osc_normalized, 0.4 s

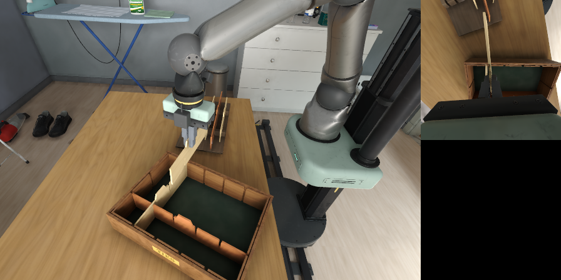R 513 253 164, 0 0 -100, -94 35 0, 3. Camera 467 672 547, -1 -75 -67, -100 -2 5

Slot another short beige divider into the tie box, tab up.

[0.046, 0.557, -0.019, -0.008, 0.008, -0.107, 0.99]
